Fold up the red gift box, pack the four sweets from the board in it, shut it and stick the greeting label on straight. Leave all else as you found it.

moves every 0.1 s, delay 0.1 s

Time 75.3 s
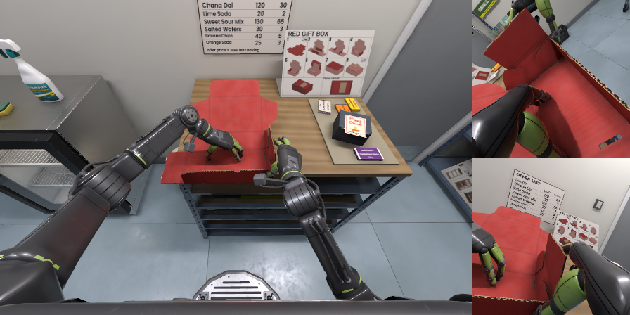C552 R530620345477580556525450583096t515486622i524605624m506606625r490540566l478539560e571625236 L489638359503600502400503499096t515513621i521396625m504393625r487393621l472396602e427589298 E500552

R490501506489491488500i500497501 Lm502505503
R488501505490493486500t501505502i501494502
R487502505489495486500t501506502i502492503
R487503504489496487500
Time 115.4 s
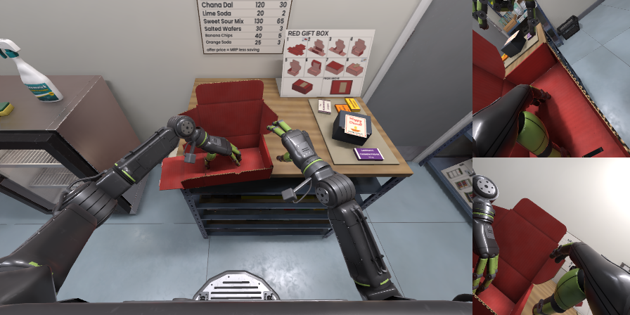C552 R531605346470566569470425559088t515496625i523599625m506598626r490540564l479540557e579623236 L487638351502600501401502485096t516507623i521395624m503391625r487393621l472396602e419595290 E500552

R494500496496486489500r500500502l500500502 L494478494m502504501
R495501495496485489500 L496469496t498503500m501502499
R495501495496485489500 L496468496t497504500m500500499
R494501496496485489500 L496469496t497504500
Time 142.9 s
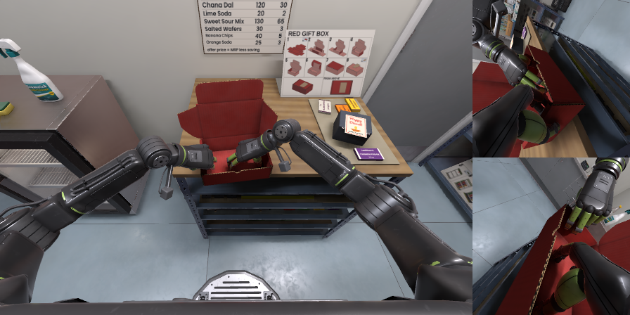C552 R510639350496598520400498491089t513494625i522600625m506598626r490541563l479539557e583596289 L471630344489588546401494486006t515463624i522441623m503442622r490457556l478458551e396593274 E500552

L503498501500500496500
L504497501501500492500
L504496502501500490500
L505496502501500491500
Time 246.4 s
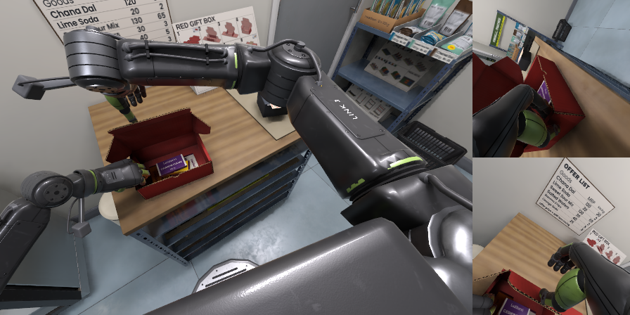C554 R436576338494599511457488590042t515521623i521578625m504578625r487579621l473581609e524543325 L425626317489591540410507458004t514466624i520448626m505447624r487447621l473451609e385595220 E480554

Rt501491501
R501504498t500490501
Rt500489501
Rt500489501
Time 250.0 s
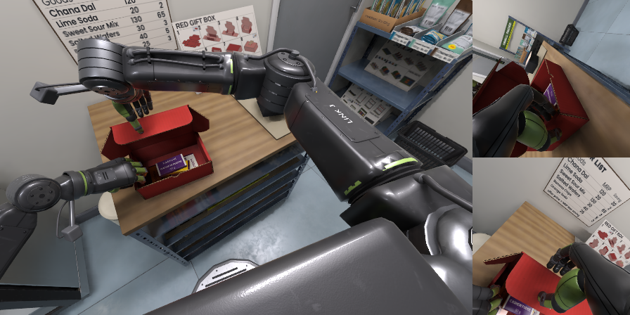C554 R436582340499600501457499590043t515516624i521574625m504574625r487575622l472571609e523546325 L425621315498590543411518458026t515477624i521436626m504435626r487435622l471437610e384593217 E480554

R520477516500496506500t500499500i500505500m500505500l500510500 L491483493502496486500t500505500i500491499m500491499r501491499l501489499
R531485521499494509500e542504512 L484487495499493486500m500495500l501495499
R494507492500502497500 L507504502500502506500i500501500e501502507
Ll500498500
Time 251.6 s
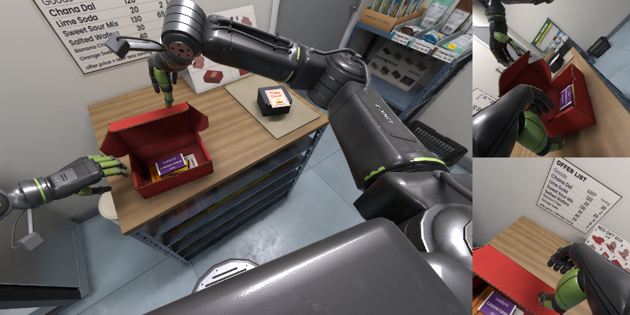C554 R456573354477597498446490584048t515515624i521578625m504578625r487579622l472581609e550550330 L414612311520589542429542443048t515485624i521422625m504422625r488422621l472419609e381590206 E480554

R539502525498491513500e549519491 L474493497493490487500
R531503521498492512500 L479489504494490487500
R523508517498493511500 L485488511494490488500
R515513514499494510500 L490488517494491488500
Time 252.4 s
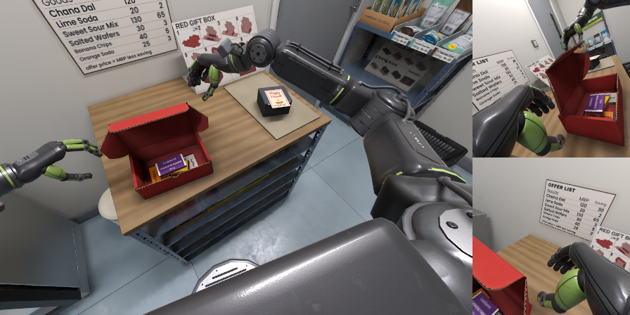C554 R474581370449585486435473571048t515515624i521578625m504578625r487579622l472581609e578565323 L401602320543583535469550419048t515485624i521422625m504422625r488422621l472419609e380587211 E480554

R509517509499495509500 L494487522494490488500
R508517510499495509500 L494487522494490488500
R507518510499494509500 L494488521494490488500
R507518510499494509500 L494488522495491487500
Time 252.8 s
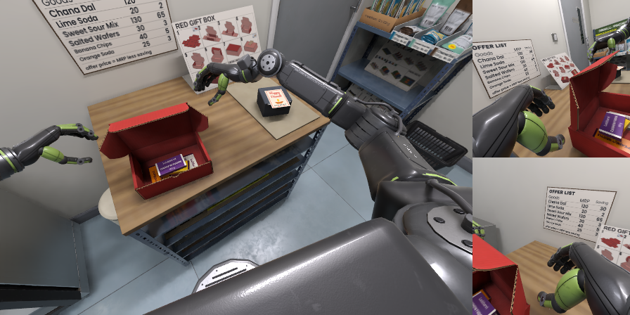C554 R477589374439577480434465566048t515515624i521578625m504578625r487579622l472581609e578573320 L398597330554577534491546411048t515485624i521422625m504422625r488422621l472419609e380587219 E480554

R507517509499495508500 L495488520495491488500
R505510504500497505500 L498492511497494493500
L499496502
hold
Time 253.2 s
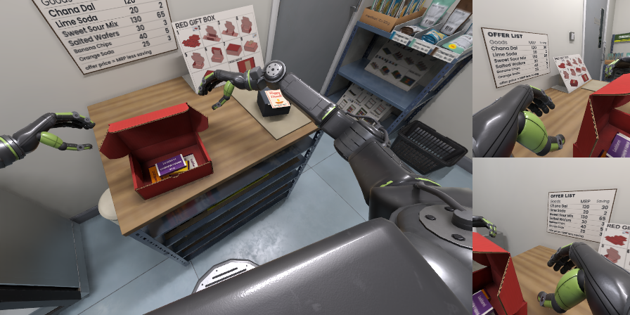C554 R479595377433570475434459563048t515515624i521578625m504578625r487579622l472581609e574581317 L396593337561571536507540409048t515485624i521422625m504422625r488422621l472419609e381587225 E480554

R501498499500500500500
L501499499
hold
hold
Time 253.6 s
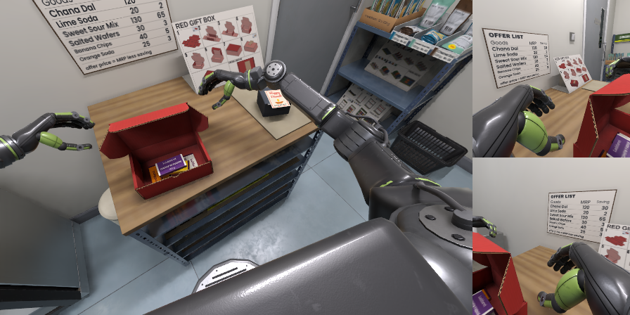C554 R479594377433570475434459562048t515515624i521578625m504578625r487579622l472581609e574581318 L396593337561571536507541409048t515485624i521422625m504422625r488422621l472419609e381587226 E480554

hold
hold
R500498498
hold
hold
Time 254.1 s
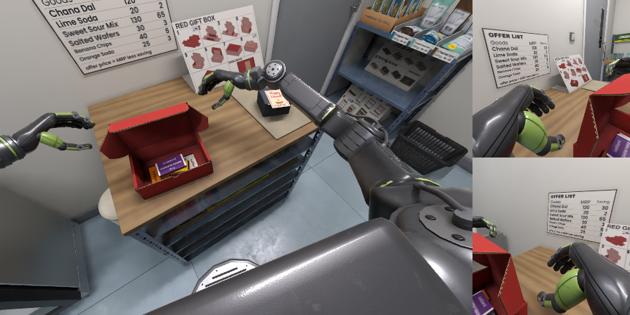C554 R478594377433570475434459563048t515515624i521578625m504578625r487579622l472581609e574581318 L396593337561571536507541409048t515485624i521422625m504422625r488422621l472419609e381587226 E480554

hold
R501499499
Re491510498
Re485519495
Re481520494
Re480518494
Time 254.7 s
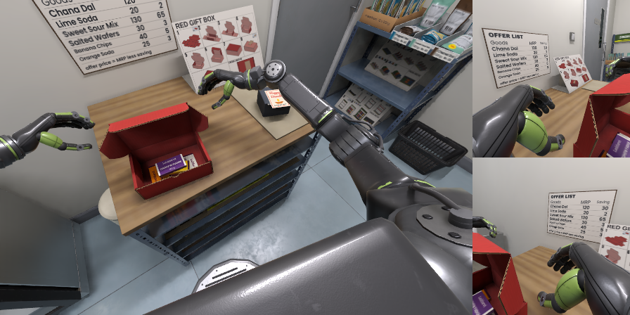C554 R478594377433570475434459562048t515515624i521578625m504578625r487579622l472581609e571585316 L396593337561571536507541409048t515485624i521422625m504422625r488422621l472419609e381587226 E480554

Re478517493
Re477516494
Re475514494
Re473513494
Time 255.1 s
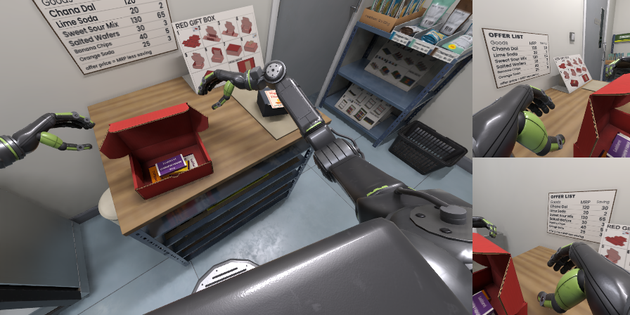C554 R478594377433570475434459562048t515515624i521578625m504578625r487579622l472581609e563593313 L396593337561571536507541409048t515485624i521422625m504422625r488422621l472419609e381587226 E480554

Re472510494
Re471508494
R501499499e470506495
Re473503496
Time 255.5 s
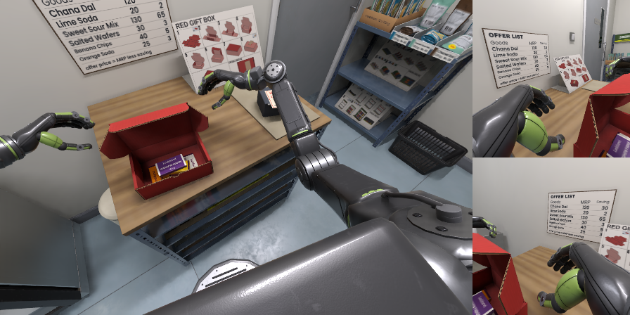C554 R479594377433570475434459563048t515515624i521578625m504578625r487579622l472581609e551598310 L396593337561571536507541409048t515485624i521422625m504422625r488422621l472419609e381587226 E480554

hold
R501499499
hold
hold
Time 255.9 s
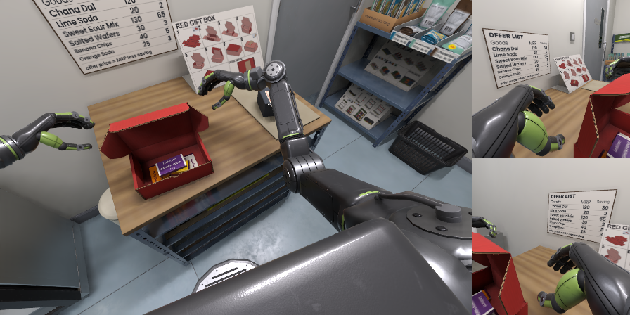C554 R479594377433570475434459562048t515515624i521578625m504578625r487579622l472581609e544600309 L396593337561571536507541409048t515485624i521422625m504422625r488422621l472419609e381587226 E480554

hold
R488501490e500504496 L516501504
R477504481e503508493 L530503508
R478504477e506509492 L532504505
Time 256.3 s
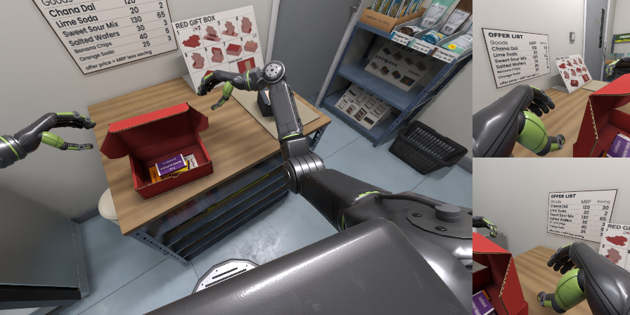C554 R476595376433570475434459562048t515515624i521578625m504578625r487579622l472581609e545600308 L399594338561571536507541409048t515485624i521422625m504422625r488422621l472419609e381587226 E480554

R484503478e509509492 L529503500e501501500
R489502479e510508493 L526502495
R491502479e507507493 L524501493
R489501482e504505495 L523501497
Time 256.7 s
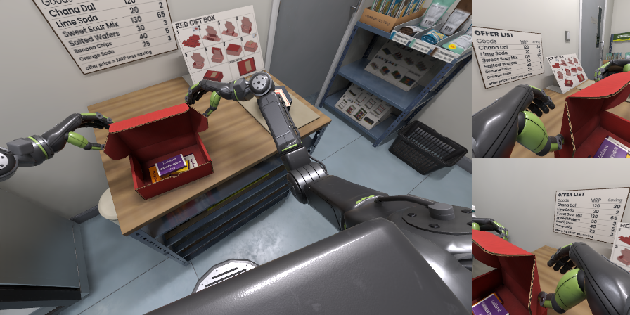C554 R468597366434571475433459562048t515515624i521578625m504578625r487579622l472581609e548605304 L411596339561571536507541409048t514485624i521422625m504422625r488422621l472419609e382588226 E480554

R488500485501500501500e505503497 L521500500502500501500t502500500
R495503485507500504500t502501500e507509490 L517503496507500503500t503499500
R503505484513500507500 L513505488513500506500
R507506484516500508500 L510507484516500508500t504499501
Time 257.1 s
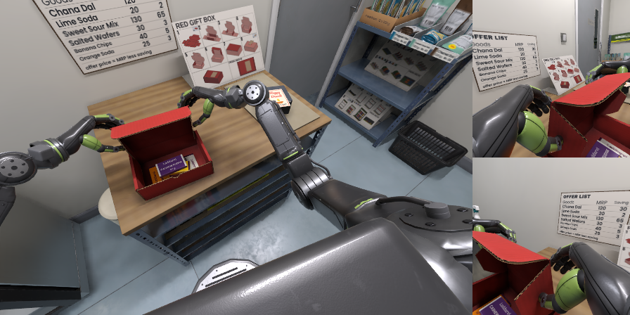C554 R464598359432570479434455560048t513515624i521578625m504578625r487579622l472581609e552608300 L419597338559571539506545411048t513485624i521422625m504422625r488422621l472419609e382590224 E480554

R508507485517501508500t503501500 L509508484517500508500t504499501
R508509486516501508500 L509509485517501508500
R507510487516500509500t503501501 L508511486516501508500
R506511487517500509500e510510477 L508513487516500508500i500502501
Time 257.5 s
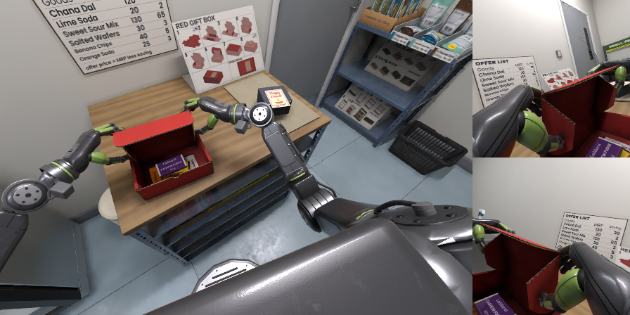C554 R466601354424565496441434547047t515516624i521578625m504578625r487579622l472581609e555615289 L422600332551565556498566425048t516485625i521421625m504422625r488422621l472419609e386596214 E480554

R506512488516500508500e510508479 L508514488517500508500
R506514489516500508500t501500500e503509479 L508515489517500508500
R505514489517500508500e501508481 L507516489516500507500i500504500
R505514490517500508500e502505484 L507516490516500508500t500499500
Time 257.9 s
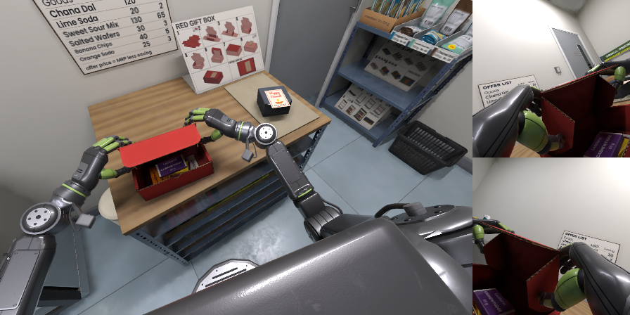C554 R468606349416554511451417527047t516516625i521579625m504578625r487579622l472581609e558620279 L424605327543554572489582444049t516485625i521420626m504422625r488422621l472419609e403611207 E480554

R504514492516500508500e500504488 L506515492516501508500i500505499
R502508495510500505500e498502493 L504510495510501504500
R501502498 Li500505499
Rt500500499 Lt501499499
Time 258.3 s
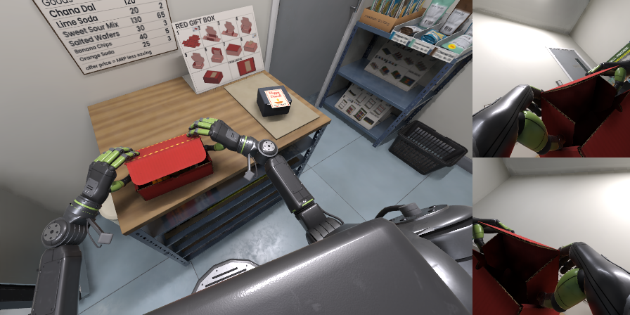C554 R469611347412541522460409509048t516515625i521578625m504578625r487579622l472581609e559622273 L425610325539542582481591463048t515485625i521421625m504422625r488422621l472419609e420620206 E480554

Rt500501500 Li500505500
Rt500501500
L502500499500500501500i500506500
hold
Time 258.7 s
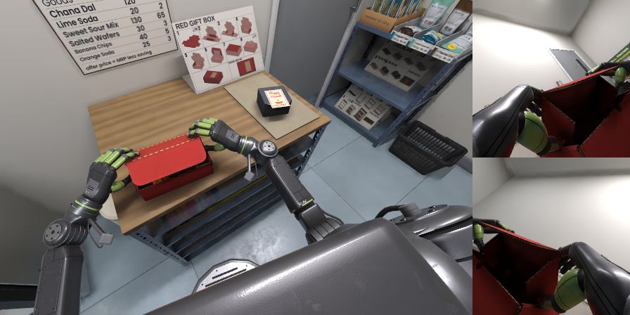C554 R469611347411541522460409508049t515515624i521578625m504578625r487579622l472581609e559622273 L425611325539542582481591463048t515484624i521421626m504422625r488422621l472419609e421620206 E480554

R499500500t500502500 Li500506499
L501501499t500499500
hold
hold
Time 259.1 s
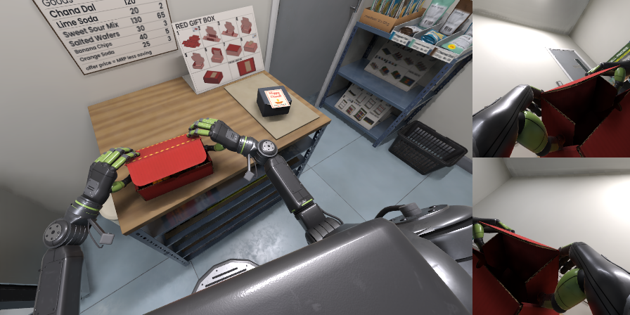C554 R469612347412541521459409508048t515515624i521578625m504578625r487579622l472581609e558622273 L425611325538542582481591463048t515485624i521422625m504422625r488422621l472419609e421620206 E480554

R511490505497501498500t500495500i500506500m500506500r500506500l501504500
R521481511494503496500t500494500
R517476511491505493500t500494500m500505500 Lt501500501
R508475507489506490500t500497500l499503500 Li500506500
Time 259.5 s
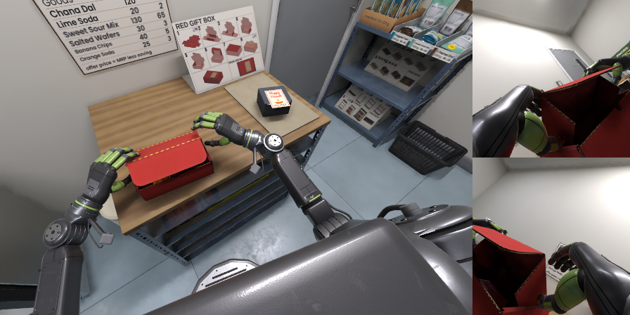C554 R475607350414547521456412516058t515510624i521584626m504583625r487584622l473584609e564620276 L426611325538542582481591463048t515485624i521421625m504422625r488422621l472419609e421620206 E480554

R504473505488506489500t500499500
R504474504487506490500 Lt501499500
R503475504488507491500t500501500
R502475503488507491500 Li500505499
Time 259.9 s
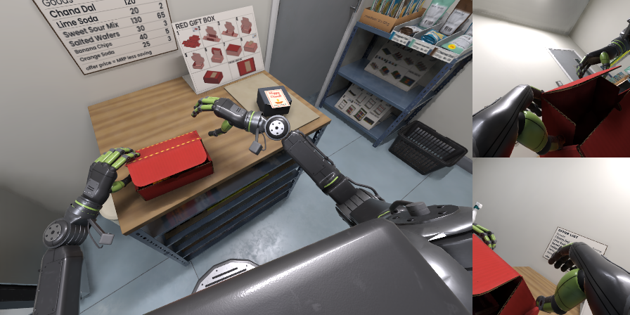C554 R477596353425564519444425535061t515508624i521584625m504584625r487585622l472587609e578610288 L425611324538542582481591463048t515485625i521422626m504422625r488422621l472419609e420620206 E480554

R499476499489508491500 Lt501498500
R494479493491510491500
R485483481496513491500
R477485469500515491500
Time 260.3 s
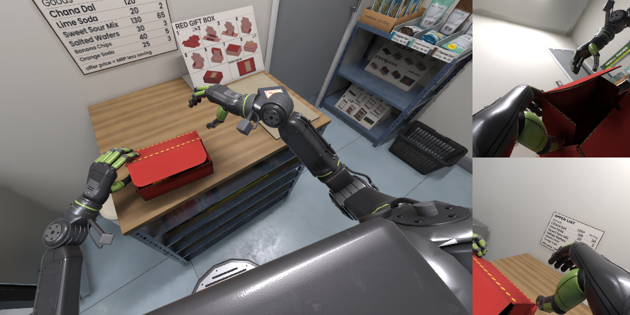C554 R475588351438576518441439553060t515509624i521584625m504584625r487585622l472587609e575607296 L425611324538542582480591463048t515485625i521422625m504422625r488422621l472419609e420620206 E480554

R472487462503516491500
R470488460504516492500e444509498
R470491460503516492500e450497508 Lt501498499
R472495463502516491500e455485518
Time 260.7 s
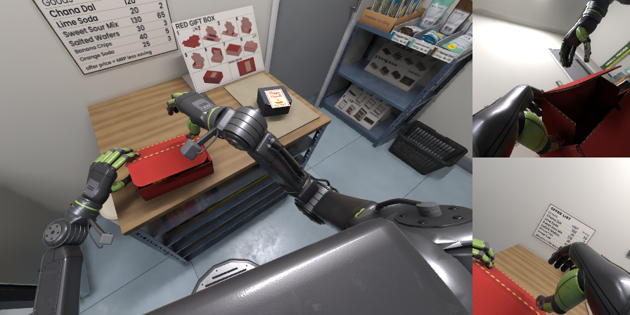C554 R463583335454582534448444564060t515509624i521584625m504584625r487585622l472587609e553612295 L426611325538542582481591463047t515484625i521422625m504422625r488422621l472419609e421620206 E480554

R479504471500516491500e460483515
R485514479497514491500e465491503 Li500505500
R490519486496511492500
R493521491496509494500 Lt501500500
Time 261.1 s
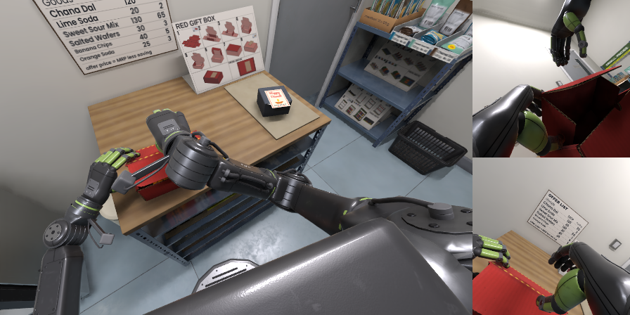C554 R455587324473587541457451576060t515509624i521584625m504584625r487585622l472587609e536607299 L426611324538542582481591463047t515484624i521422625m504422625r488422621l472419609e421620206 E480554

R496521497497505497500
R498518502
R501511503
Lt501500501i500504499
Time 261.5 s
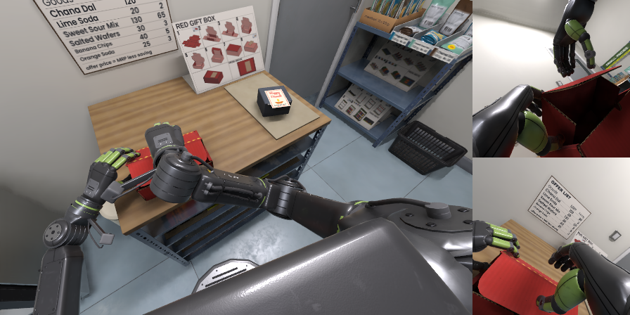C554 R453596323480590539460456580060t515509624i521584625m504584625r487585622l472587609e533609296 L426611325538542582481591463047t515484624i521422626m504422625r488422621l472419609e421620206 E480554

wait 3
R501499500
R502499500
hold
hold
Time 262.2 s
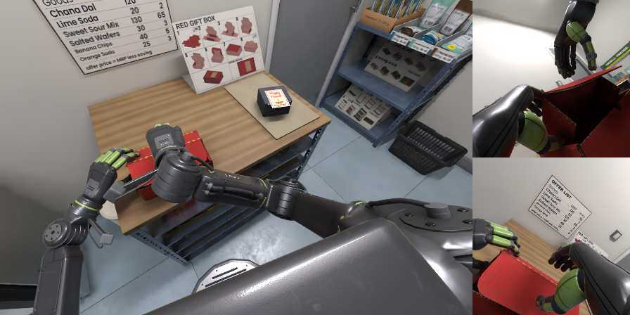C554 R453596324480590539460456580060t515509624i521584625m504584625r487585622l472587609e533609295 L426611325538542582481591463047t515484625i521422625m504422625r488422621l472419609e421620206 E480554

hold
L490491497499502501500t500506499i500498500m500495500r500494500l500496500
L480483496497503503500t500507499i500496500
L483483503494505505500t500507499i500496500r500496500l500496500
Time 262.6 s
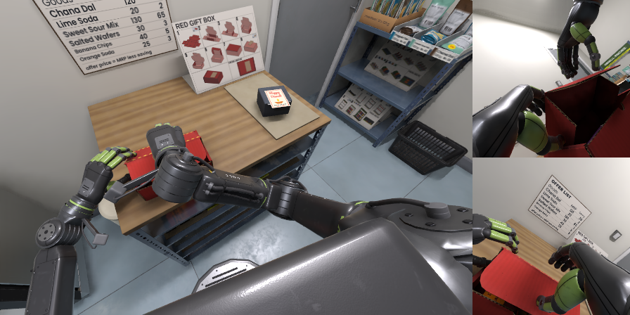C554 R453596324480590539460456580060t515509624i521584625m504584625r487585622l472587609e533609295 L422608324539544581479590462052t515488624i521421625m504419625r488418621l472416609e418619206 E480554

L492487512491506508500t500502500i500496500
L496489517489507510500t500499500m500499500
L497490518489507510500
R502499500 L498490517489507509500
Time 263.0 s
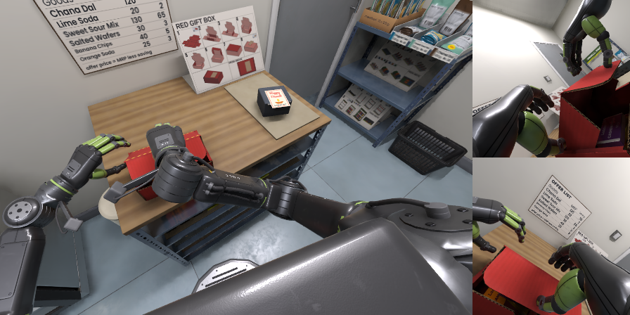C554 R454596324480590539460456580060t515509624i521584625m504584625r487585622l472587609e534609295 L419604329540560570464580452059t515491624i521417625m504417625r488416621l472414609e402611212 E480554

L498490517490507509500
L499492517490507510500
L502494517490507510500
L505496518489507510500
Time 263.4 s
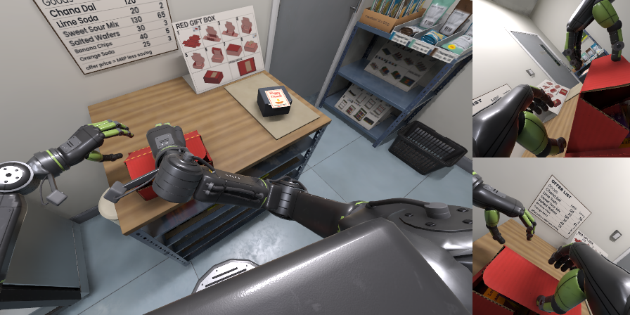C554 R454596323480590539460456580060t515509624i521584625m504584625r487585622l472587609e534609295 L418602336537575554448565445059t515490624i521417625m504417625r488416621l472414609e390600225 E480554

L508498519489507510500
L512501520489508510500
Rt500499500 L516504520489508510500
L517505520489507510500
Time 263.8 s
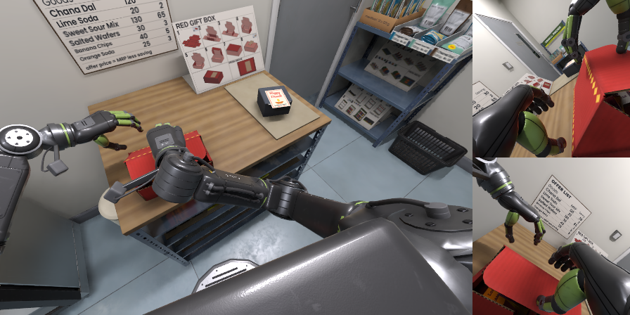C554 R454596323480590539460456580060t515509624i521584625m504584625r487585622l472587609e534609295 L421603344530588536433546442059t515490624i521417625m504416625r488416621l472414609e389591241 E480554

L517506519489507510500
L518507519489507510500
L518507520490507510500
L518507520490507510500
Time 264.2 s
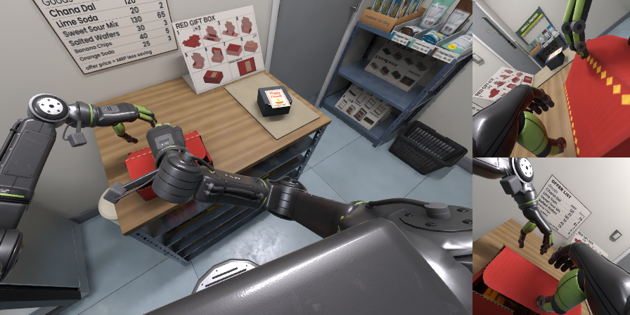C554 R454596323480590539460456580060t515509624i521584625m504584625r487585622l472587609e534609295 L428607353519597517421525444059t515490624i521417625m504416625r488416621l472414609e394584259 E480554

L518508519490507510500
L516510516491507509500
L514515513492506508500
L509528505495503505500
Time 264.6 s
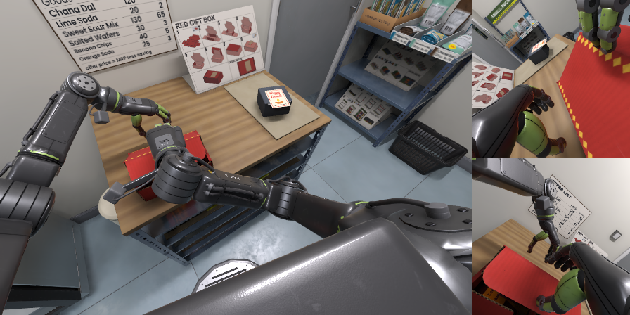C554 R454596323480590539460456580060t515509624i521584625m504584625r487585622l472587609e533609295 L434612360507600500413506451059t515490624i521417625m504416625r488416621l472414609e406574275 E480554

L506536498
Rt499500499 L504527492500500501500
L506512490
L504502492
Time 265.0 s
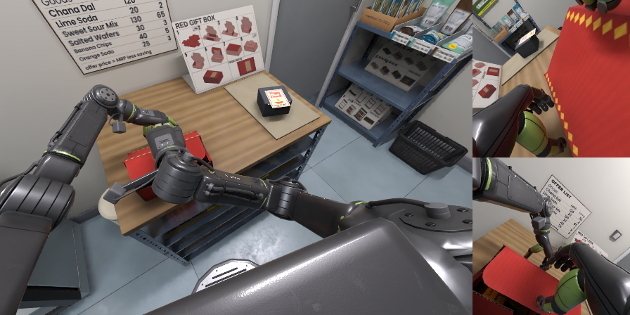C554 R454596323480590539460456580060t515509624i521584625m504584625r487585622l472587609e533609295 L436624359503600497412501453059t515490624i521417625m504416625r488416621l472414609e412576278 E480554

hold
Rt501500501 L501499499
hold
R501500500
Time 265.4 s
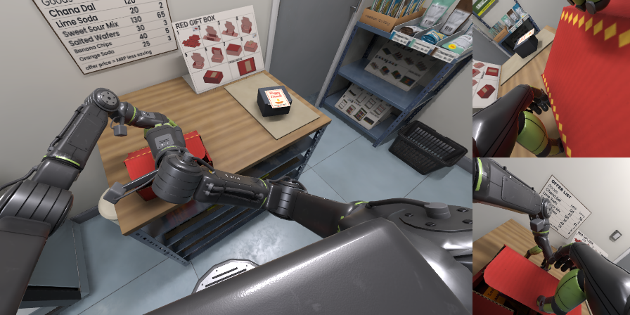C554 R454596323480590539460456580060t515509624i521584625m504584625r487585622l472587609e533609295 L437625358503600497412501452059t515490624i521416625m504416625r488416621l472414609e411578276 E480554

R498506504498500499500
R496512509495500497500
R494513512492500496500
R493512514491500496500
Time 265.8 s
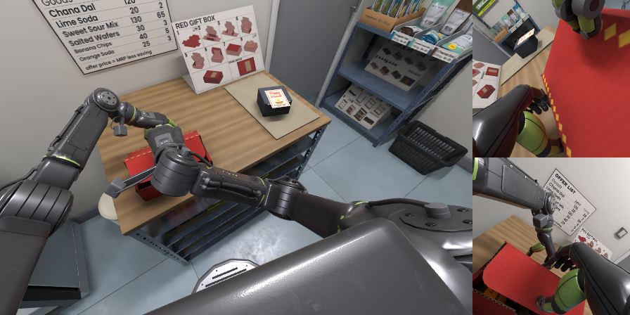C554 R452600326483592534459462583061t515508625i521584625m504584625r487585622l472587609e533609295 L437625358503600497412501452059t515490624i521416625m504416625r488416621l472414609e411578277 E480554

R494512514490500495500 Li500500501
R495512511490500495500t500503500e491492506
R497507506494500497500
R500502502498500499500t501504500 Li500501500
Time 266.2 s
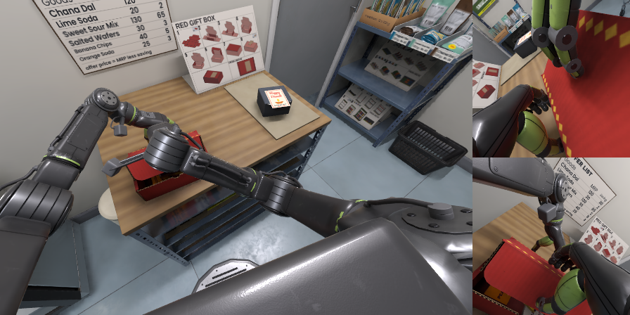C554 R450605331490597520457478587062t515507624i521584625m504584625r487585622l472587609e529607296 L437625358503600497412501452059t515490624i521416626m504416625r488416621l472414609e411578277 E480554

hold
Rt501504500
R501501500
R501506499501500501500t501504500 Li500500499
R501511498502500501500
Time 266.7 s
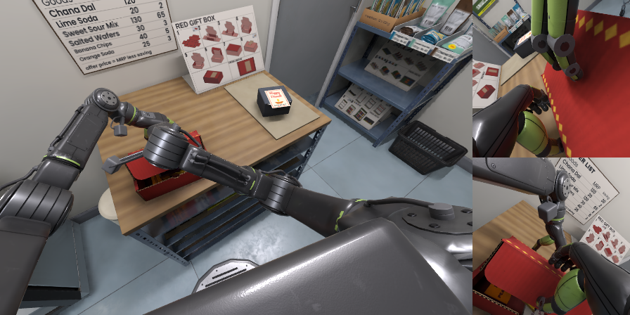C554 R450605331490598519456479587061t515508624i521584625m504584625r487585622l472587609e528606297 L437625358503600497412501452058t515490624i521417626m504416625r488416621l472414609e411578277 E480554

R502513497505500502500
R504514496507500504500t500504500 Li501499500
R505515493509500505500
R505514492509500504500t500505500
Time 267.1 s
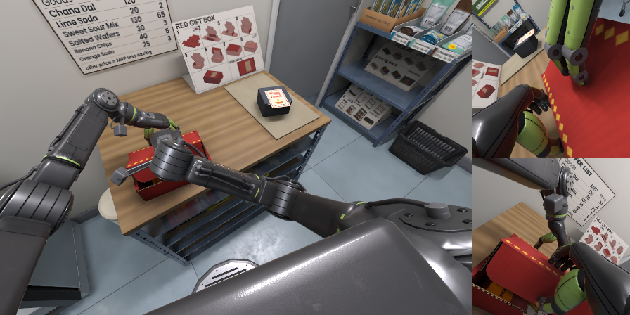C554 R450610330487596525457472586062t515508624i521585625m504585625r487585622l472587609e533610294 L437625358503600497412501452058t515490624i521417625m504416625r488416621l472414609e411578277 E480554

R503509495506500503500
Rm500499500r500497500l500496500
Rt500507500i500496500m500498500r500496500
Rt500509500i500495500
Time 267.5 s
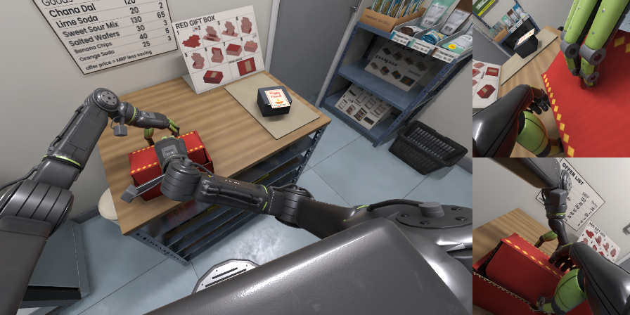C554 R451614328482592534459462583064t515508624i521587625m504587625r487584622l472586609e538613291 L437625358503600497412501452058t515490624i521417625m504416625r488416621l472414609e411578277 E480554

R501501499498500499500t500507500i500497500r500499500
R502501499493500496500t500502500i500499500m500499500r500501500l500501500
R502501498488500494500t500498500i500502500m500501500r500502500l500502500
R501501498487500493500t500497500m500502500r500502500l500503500
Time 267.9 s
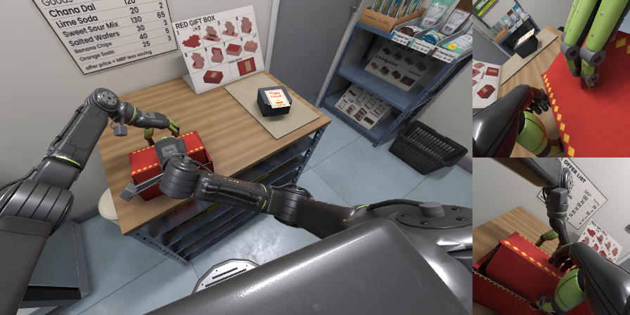C554 R451614328484594530458466584062t515509624i521586625m504587625r487583622l472583609e537613291 L437625358503600497412501452058t515490624i521417625m504416625r488416621l472414609e411578277 E480554

R501502499486500493500 L501498499
R501502499485500493500e485490509 L501497500i500500501
R501502499485499492500e487486514 L500495501
R501501499485499492500m500499501e489483517 L499493503
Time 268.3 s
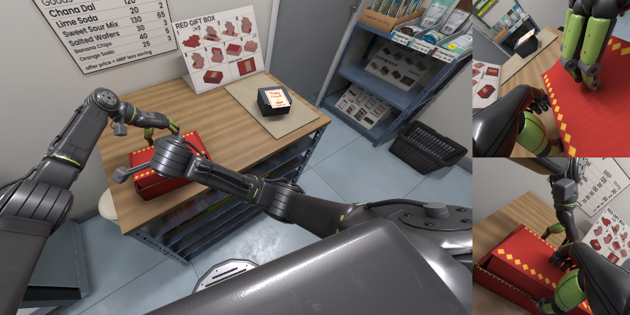C554 R452615327494599510456488589067t515507624i521588625m504590625r487585622l472586609e531609294 L437625358503600497412501452059t515490624i521416625m504416625r488416621l472414609e411578277 E480554

R501501499486500493500e491483517 L498491503
R500501499490500495500m500497501e495487513 L498488501i500500499
R500502499494500497500m500496500 L497485498
R501502499496500499500m500496500e500494506 L497483497
